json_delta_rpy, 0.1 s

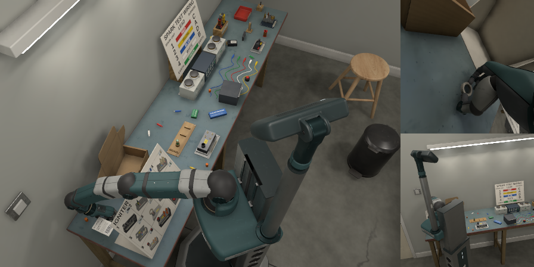R 516 -231 -4, 6 14 -99, -97 25 -2, 16, tips 17 25 106, 17 68 107, 6 44 68. Base. Camera 303 504 1614, -18 -54 -82, -95 33 0

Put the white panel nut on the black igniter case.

{"arm": {"position": {"x": -0.3, "y": 0.6, "z": 4.2}, "grip": 0.12, "index": {"index_x": -0.1, "index_y": -1.6, "index_z": 0.1}}}
